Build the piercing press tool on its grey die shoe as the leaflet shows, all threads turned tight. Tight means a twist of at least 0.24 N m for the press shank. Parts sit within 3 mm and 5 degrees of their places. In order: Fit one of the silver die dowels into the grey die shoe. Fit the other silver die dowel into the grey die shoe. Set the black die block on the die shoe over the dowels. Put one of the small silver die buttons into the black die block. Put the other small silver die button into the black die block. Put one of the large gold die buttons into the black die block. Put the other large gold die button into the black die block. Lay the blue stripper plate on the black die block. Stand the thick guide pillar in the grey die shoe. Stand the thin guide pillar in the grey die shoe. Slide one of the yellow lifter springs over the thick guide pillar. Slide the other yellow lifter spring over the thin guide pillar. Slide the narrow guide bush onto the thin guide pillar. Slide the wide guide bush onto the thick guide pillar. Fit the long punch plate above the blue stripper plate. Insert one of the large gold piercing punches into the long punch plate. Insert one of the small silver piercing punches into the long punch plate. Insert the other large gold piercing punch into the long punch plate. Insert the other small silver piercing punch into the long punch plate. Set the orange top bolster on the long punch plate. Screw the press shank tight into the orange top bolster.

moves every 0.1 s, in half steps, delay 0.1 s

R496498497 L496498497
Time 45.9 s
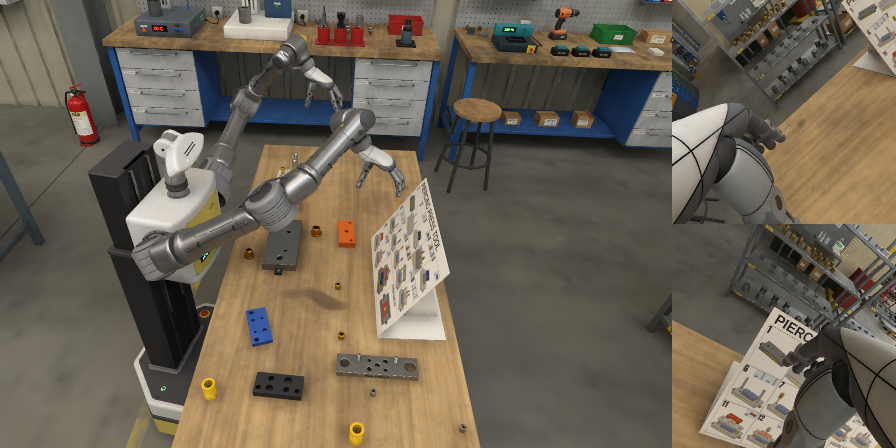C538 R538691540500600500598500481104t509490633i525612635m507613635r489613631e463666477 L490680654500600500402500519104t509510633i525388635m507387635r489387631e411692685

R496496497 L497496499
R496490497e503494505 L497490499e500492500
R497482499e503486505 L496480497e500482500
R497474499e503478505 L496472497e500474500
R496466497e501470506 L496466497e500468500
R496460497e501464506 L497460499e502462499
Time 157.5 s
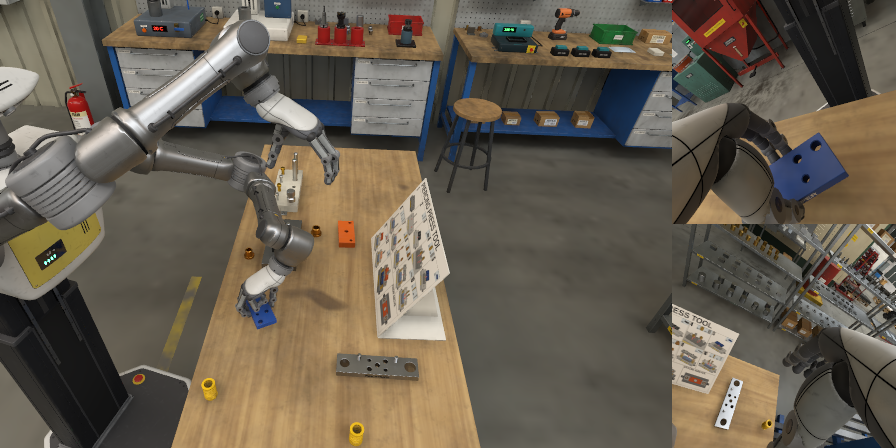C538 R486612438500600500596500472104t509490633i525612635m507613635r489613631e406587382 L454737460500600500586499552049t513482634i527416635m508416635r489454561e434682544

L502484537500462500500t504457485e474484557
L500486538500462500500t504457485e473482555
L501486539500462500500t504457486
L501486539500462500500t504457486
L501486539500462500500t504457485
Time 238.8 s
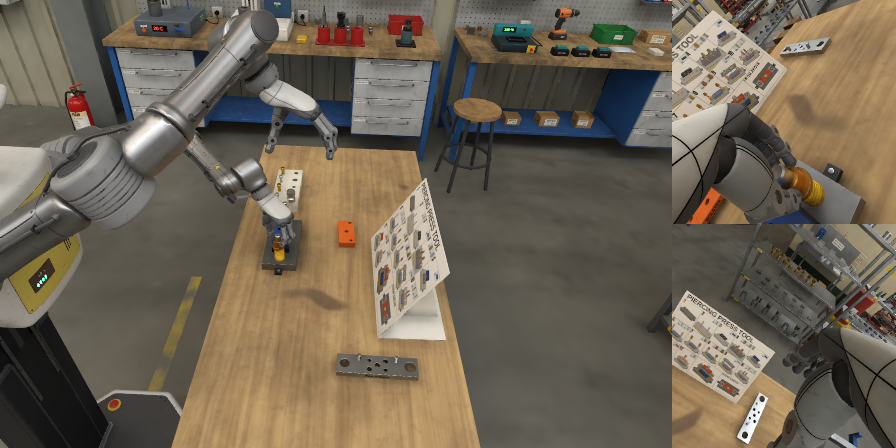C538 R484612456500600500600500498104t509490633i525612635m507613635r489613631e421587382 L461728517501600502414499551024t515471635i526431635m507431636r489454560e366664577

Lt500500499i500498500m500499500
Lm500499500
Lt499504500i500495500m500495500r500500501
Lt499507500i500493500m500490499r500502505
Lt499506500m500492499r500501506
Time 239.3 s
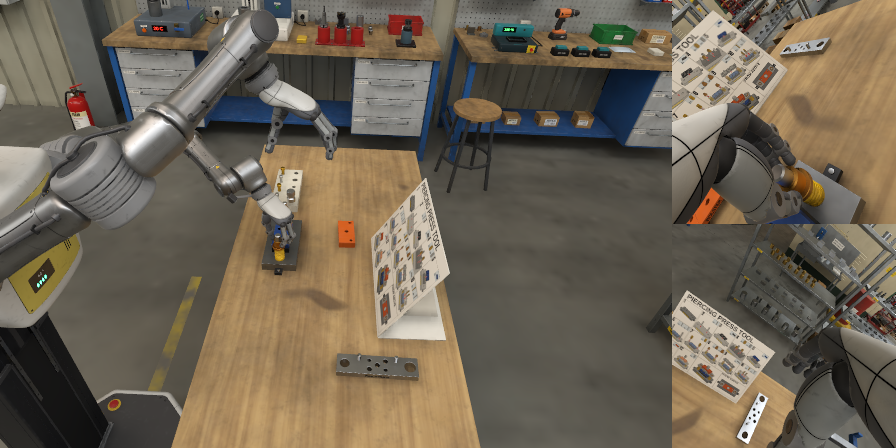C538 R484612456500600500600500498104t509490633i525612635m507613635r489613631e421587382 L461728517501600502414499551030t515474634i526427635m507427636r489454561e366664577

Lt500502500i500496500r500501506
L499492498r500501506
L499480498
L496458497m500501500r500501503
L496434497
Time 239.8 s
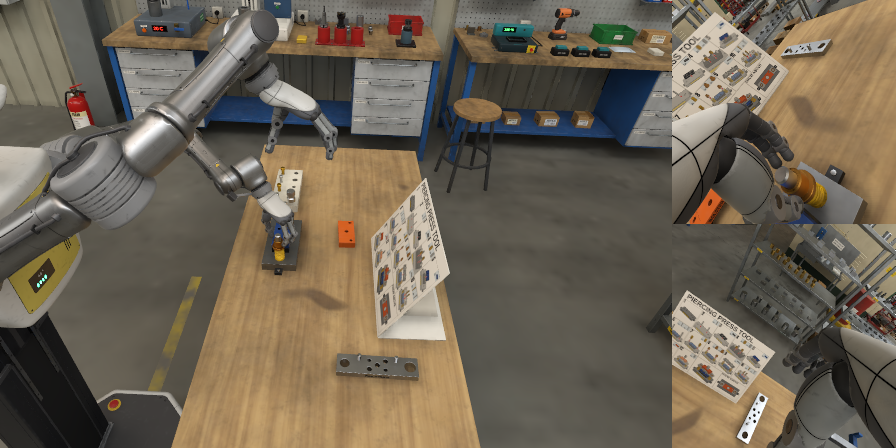C538 R484612456500600500600500498104t509490633i525612635m507613635r489613631e421587382 L461724517501600502414499551040t514477634i526422635m507421635r489456570e367661578

L498418496
L499414498
L496426497
L496446497
L497470499
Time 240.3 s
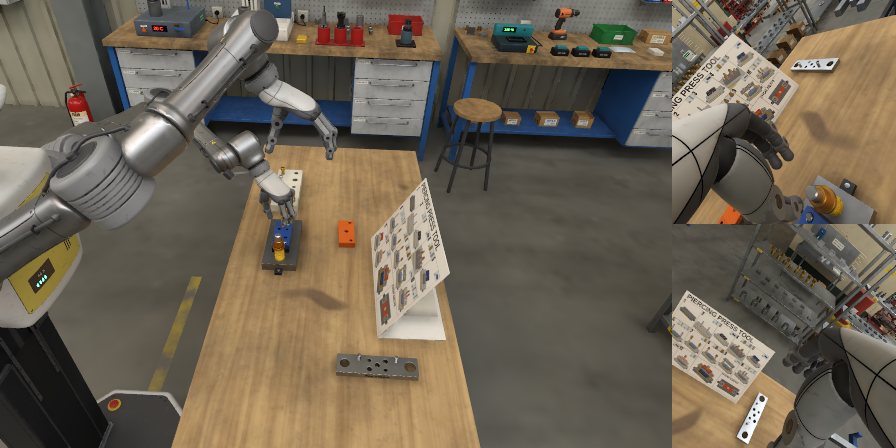C538 R484612456500600500600500498104t509490633i525612635m507613635r489613631e421587382 L461706517501600502414500551039t514477634i526421635m507422635r489457571e367649579

hold
L499496498
hold
hold
hold
B501500499
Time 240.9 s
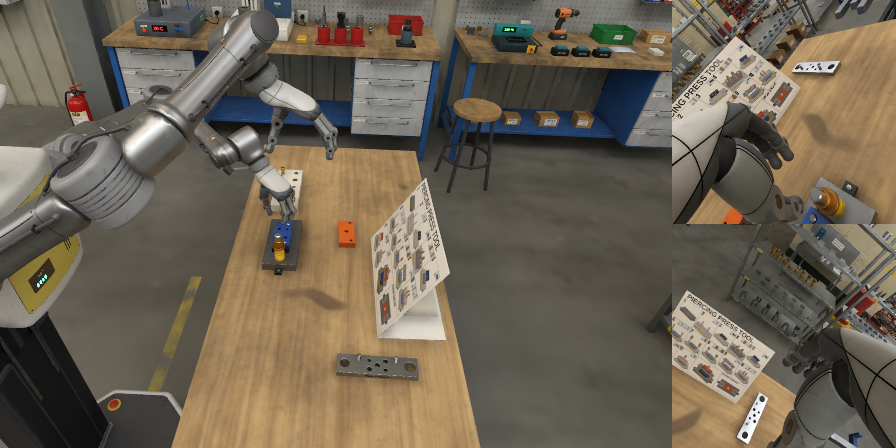C538 R484612456500600500600500498104t509490633i525612635m507613635r489613631e421587382 L461704517501600502414499551039t514477634i526421635m507422635r489457571e367648579

B506504492
B517510479
B529516464
L509504500 B538520454
B542522448
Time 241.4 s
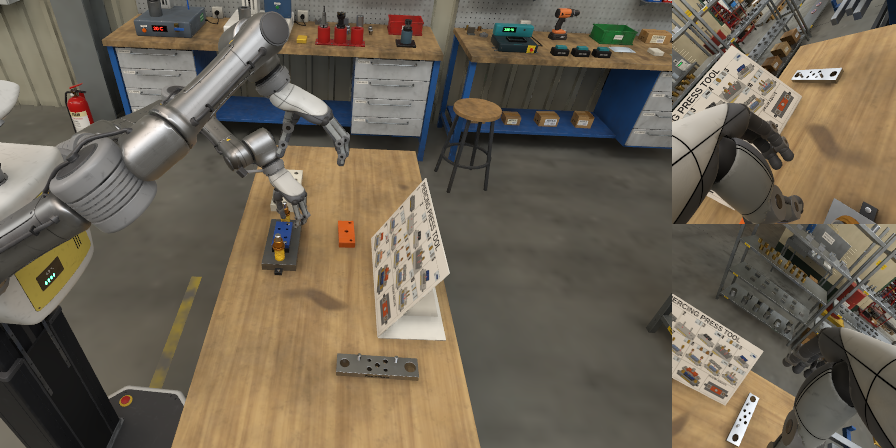C538 R496612446500600500599500488104t509490633i525612635m507613635r489613631e427588378 L480704509501600502419500559039t514477634i526421635m507422635r489457571e393649579

B543522447
B539520452
B530516462
B519510475
hold
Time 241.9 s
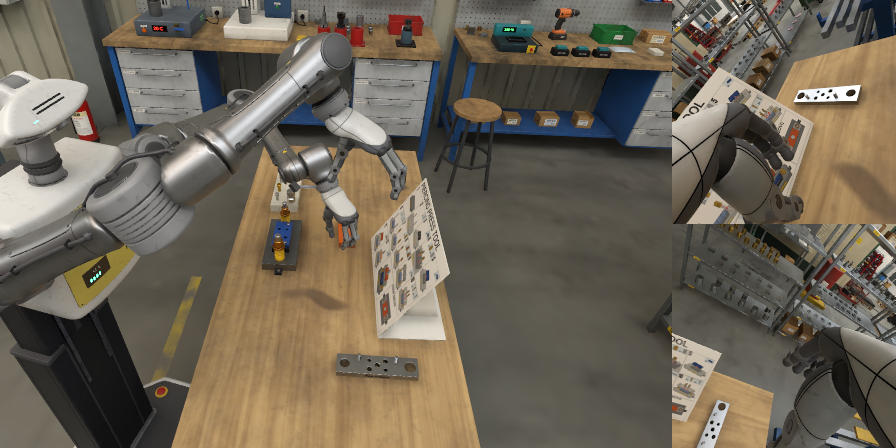C538 R517613426500600500596500473104t509490633i525612635m507613635r489613631e436587369 L510705491501600502429499571039t514477634i526421635m507422635r489457571e432648575

hold
hold
hold
hold
hold
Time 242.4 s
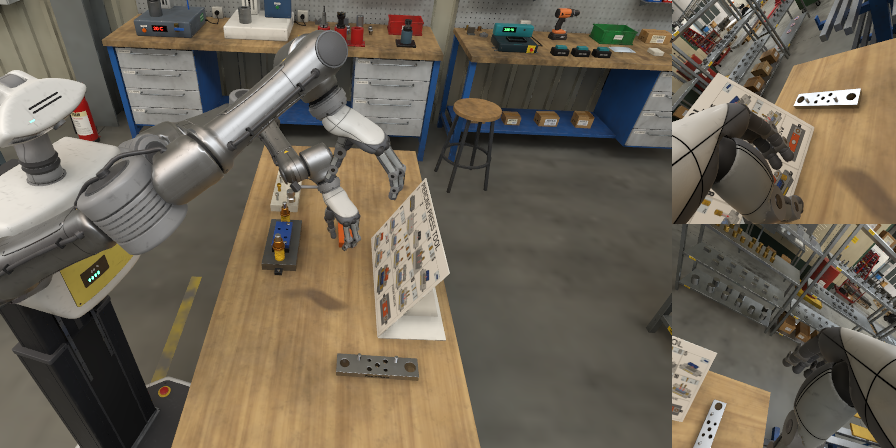C538 R515612426500600500596500473104t509490633i525612635m507613635r489613631e436587369 L509704491501600502430500571039t514477634i526421635m507422635r489457571e433648575

hold
hold
hold
hold
L502504486500504500500t500501500i500499500m500499500
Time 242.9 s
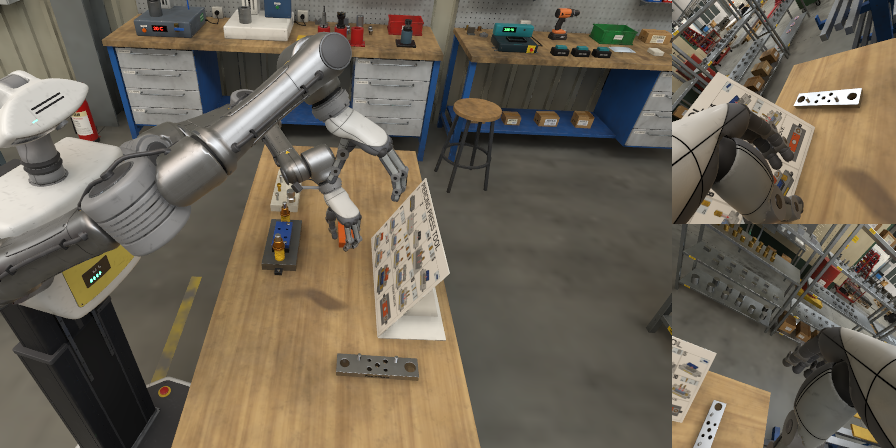C538 R516612426500600500596500473104t509490633i525612635m507613635r489613631e436587370 L509704491501600502430499571039t514477634i526421635m507422635r489457571e433648575

L508514471500510500500t499505500i500495500m500495500
L516526450500516500500t499508500i500492500m500492500
L522536430500524500500t498510500i500490500m500490500
L524542417500528500500t499509500i500491500m500491500
L525544414500528500500
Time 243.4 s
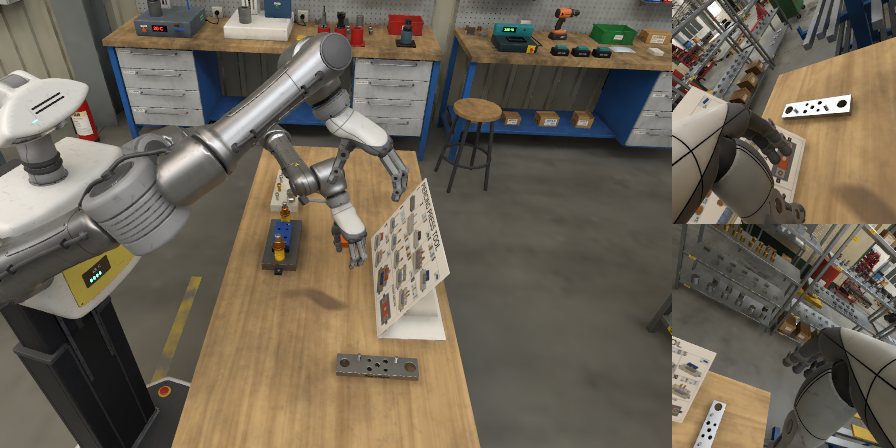C538 R516612426500600500596500473104t509490633i525612635m507613635r489613631e436587370 L514712476501600502443499582061t512487634i526410635m507411635r489457571e445660565

L527544414500530500500
L527544414498530501500
L527544414497530499500
L527544414499528498500
L527544414499528498500
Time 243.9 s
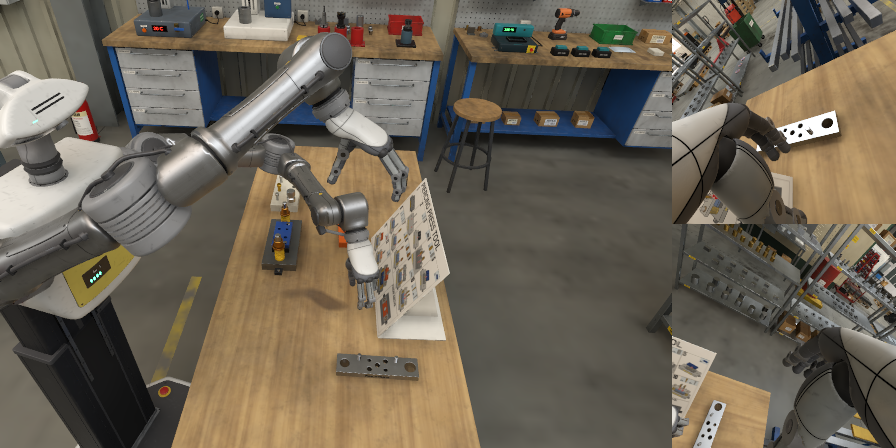C538 R516612426500600500596500473104t509490633i525612635m507613635r489613631e436587370 L522725454500600501467499595066t512490634i526408635m507408635r489457571e460673545

L527544414499530498500
L527544414499530498500
L528544415499528498500
L526544416499528498500
L523538424499526498500
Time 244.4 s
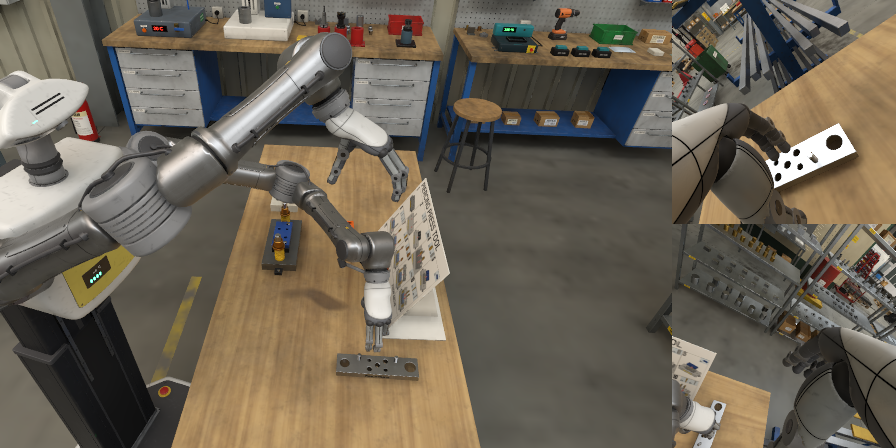C538 R516612426500600500596500473104t509490633i525612635m507613635r489613631e436587370 L531738431500600500495500600066t512490634i526408635m507408635r489457571e471679518

L515528444500518500500
L509516464499512498500
L503504483
hold
hold
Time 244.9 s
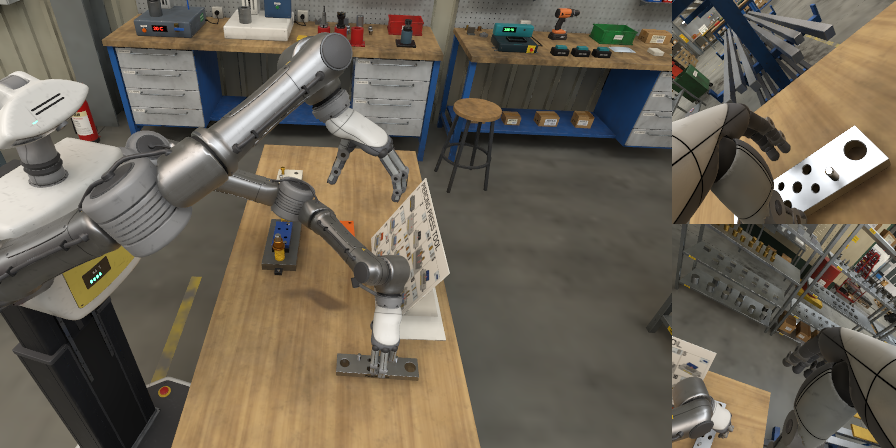C538 R516612426500600500596500473104t509490633i525612635m507613635r489613631e436587370 L534742422500600500505500600066t512490634i526408635m507408635r489457571e473680506

hold
hold
hold
L496500497
hold
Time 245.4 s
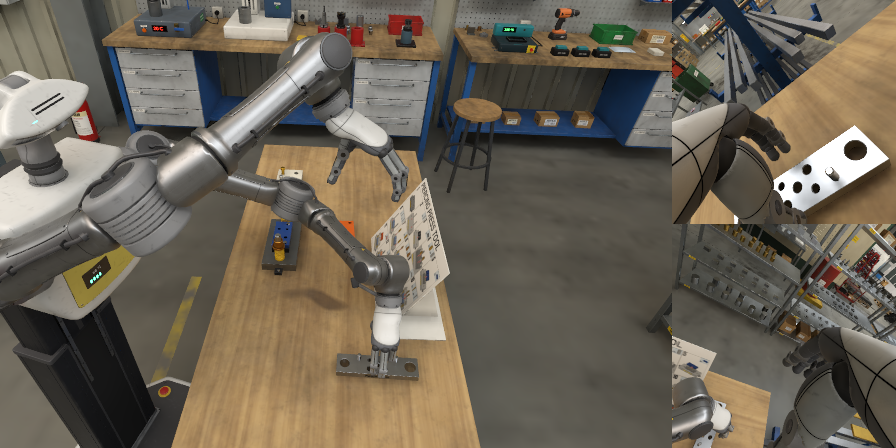C538 R516612426500600500596500473104t509490633i525612635m507613635r489613631e436587370 L534743422500600500505500600066t512490634i526408635m507408635r489457571e473680505

L497498499
hold
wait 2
L497506499
L497516499501500502500
L497528499
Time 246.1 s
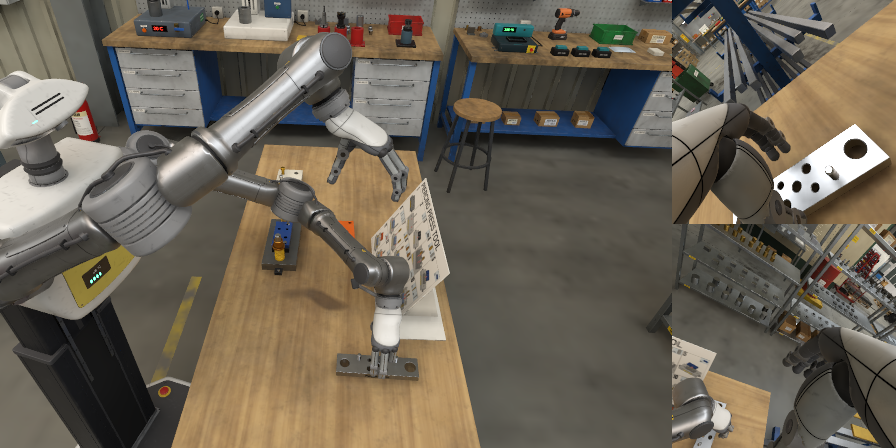C538 R516612426500600500596500473104t509490633i525612635m507613635r489613631e436587370 L534745422500600500505500600066t512490634i526408635m507408635r489457571e473681504

L499534498
L497532499
L497520499
L497508499
hold
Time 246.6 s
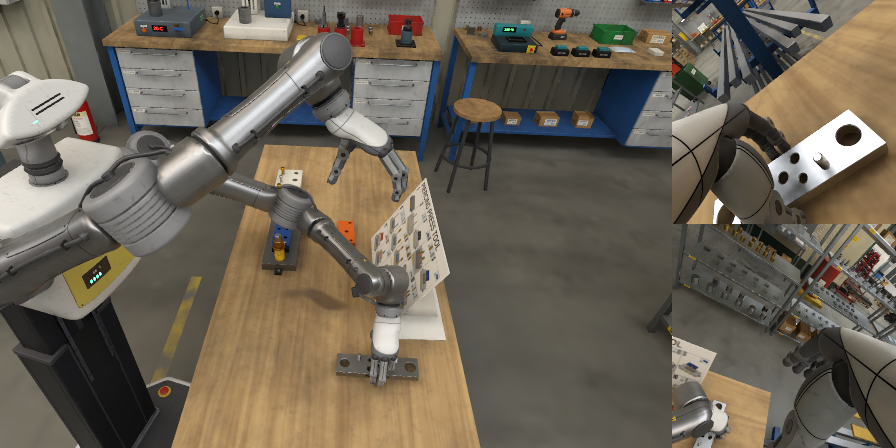C538 R516612426500600500596500473104t509490633i525612635m507613635r489613631e436587370 L534751422499600500505500600066t512490634i526408635m507408635r489457571e472684502

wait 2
Lt501497500i500503500m500501500
Lt501494500i500506500m500505500
Lt502490500i500509500m500508500
Lt502489500i500510500m500511500
Lt500499500i500511500m500511500
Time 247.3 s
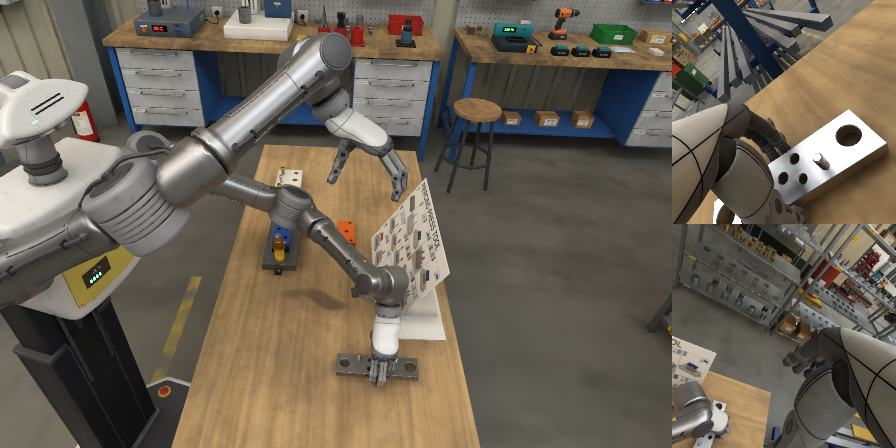C538 R516612426500600500596500473104t509490633i525612635m507613635r489613631e436587370 L534751422500600500505500600054t513485634i526415635m507414635r489457571e472684502

Lt500494499i499503500m500502500
Lt502476496i498509499m500508498r500499498
Lt504459489i498516496m499514495r500500497
Lt504456487i498520495m499518494r500500497
Lt505456486i498523494m499521493r500500497
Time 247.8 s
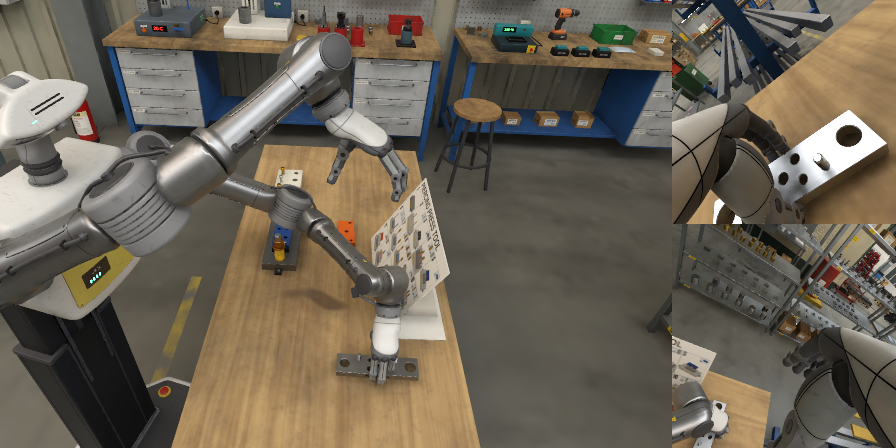C538 R516612426500600500596500473104t509490633i525612635m507613635r489613631e436587370 L534751422499600500505500600050t513483634i526417635m507417635r489456569e472684502

Lt504457486r500500497
Lt504457486i498523495r500500497
Lt504457486r500499497
L496498500t504457486r500499497
L496490500t504457486r500499497
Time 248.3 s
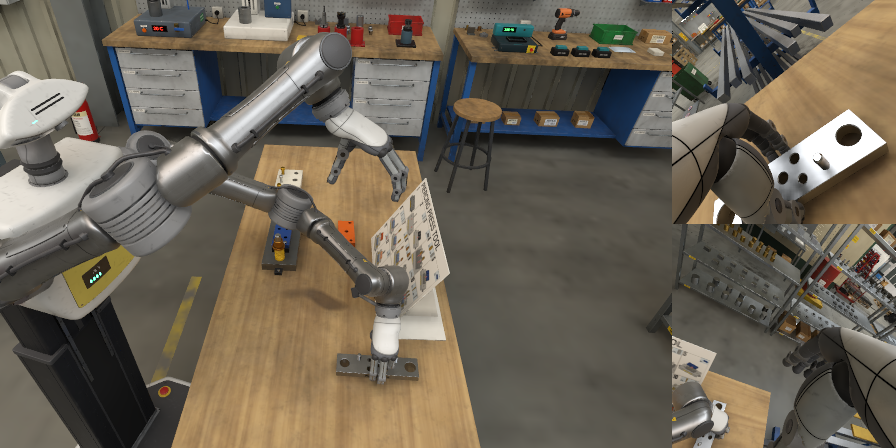C538 R516612426500600500596500473104t509490633i525612635m507613635r489613631e436587370 L534751422499600500505500600049t513483634i526417635m507417635r489456564e472684502

L497480499t504457486
L496458497t504457486r500499498
L496434497t504457486e511468510
L496406500t504456486r500498499
L493384503t504456486
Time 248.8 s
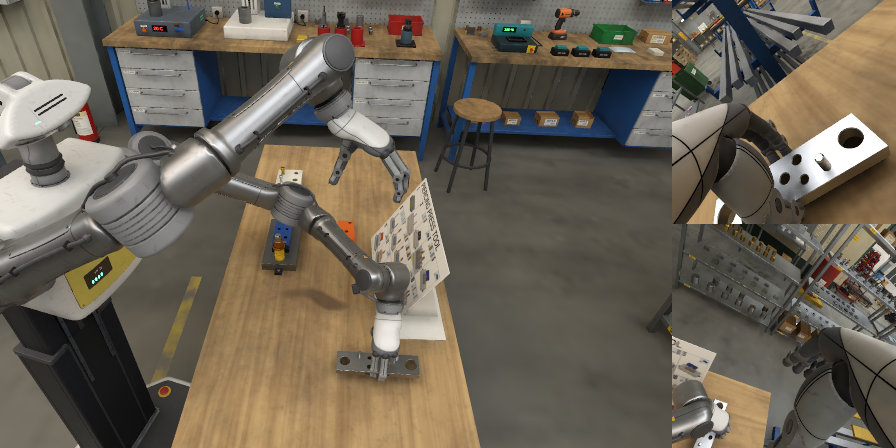C538 R517612426500600500596500473104t509490633i525612635m507613635r489613631e436587370 L534744422499600500505500600050t513483634i526417635m507417635r489454561e474679506

L485378516500506500500t504456486
L479384530500512500500t504456486
L465404552500520500500t504456486
L453422569500528500500t504456486
L445446584501532502500t504457486e485474565
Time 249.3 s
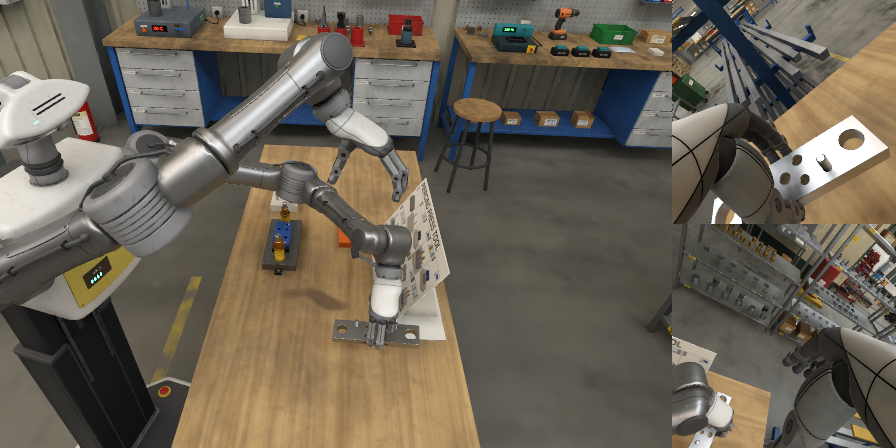C538 R517612426500600500596500473104t509490633i525612635m507613635r489613631e436587370 L529719430500600500515500599050t513483634i526417635m507417635r489453560e474669520

L442464590501534502500t504456486e480480565
L438478592501536502500t504456486e477486562
L438484592501538502500t504456486e473488560
L440486591501536502500t504456486e473486555
L441486593501536502500t503456486e468484558
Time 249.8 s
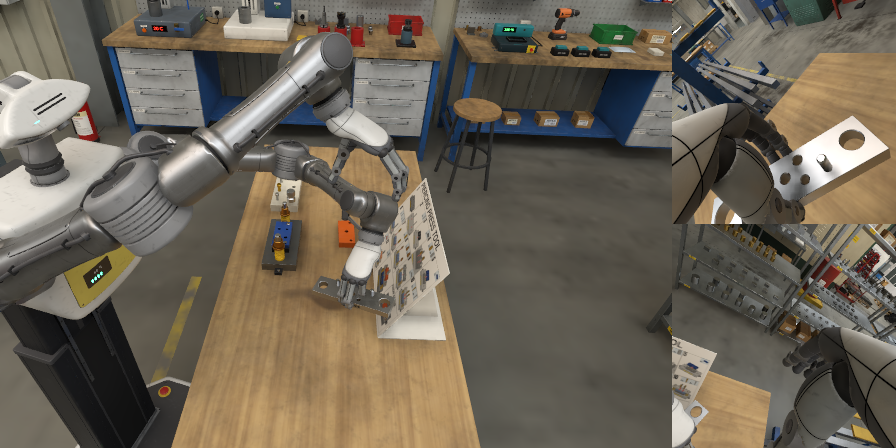C538 R517612426500600500596500473104t509490633i525612635m507613635r489613631e436587370 L514714455501600500546499589050t513483634i526417635m507417635r489453560e466665540

L439486594501536502500t503456486e467482556
L439486594501538502500t503456486e467480551
L439484594501538502500t503456486e466476550
L438484592502536504500t503456486e464476549
L438486592502536504500t503456486e461474548
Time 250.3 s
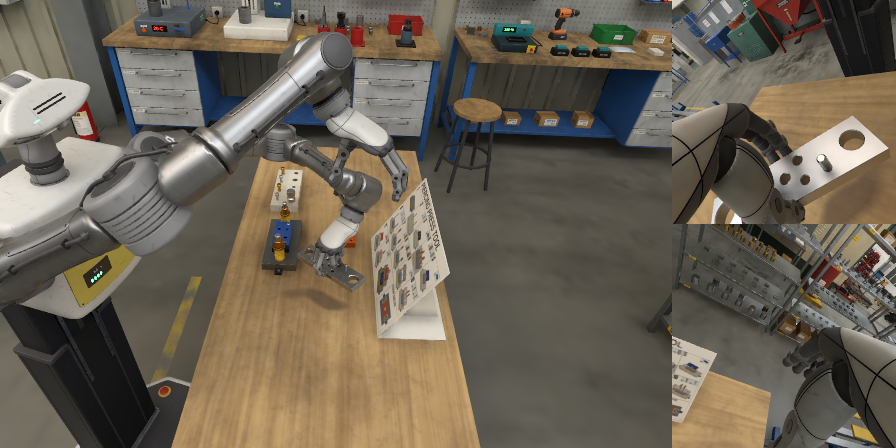C538 R516612426500600500596500473104t509490633i525612635m507613635r489613631e436587369 L500713478501600500570499571050t513483634i526417635m507417635r489453560e457660553

L439486594501536502500t503456486e456472548
L439486594501536502500t503456486e454470547
L439486594501536502500t503456486e456466541
L438486592501536502500t503456486e453458541
L439484594503536501500t503456486e450450540
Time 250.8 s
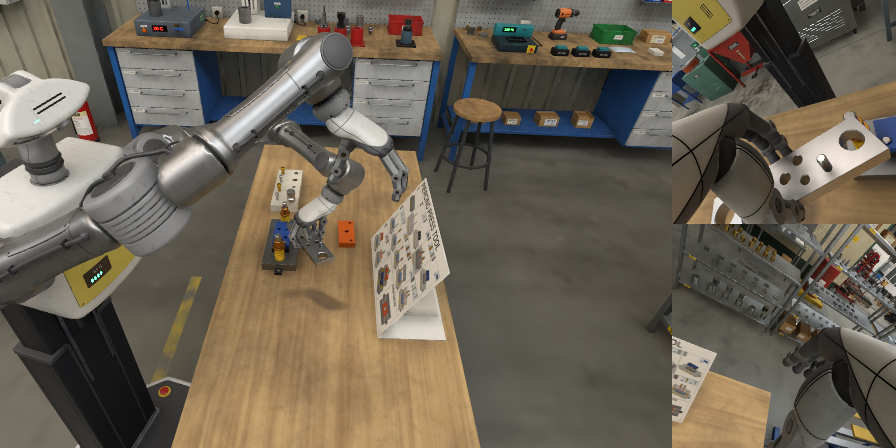C538 R516612426500600500596500473104t509490633i525612635m507613635r489613631e436587369 L483712505501600499591500542050t513483634i526417635m507417635r489453560e441649570

L439486594503536501500t503456486
L439486594501536502500t503456486
L441488589501534502500t503456486
L444492582503532501500t503456486
L453496569503526501500t503456486
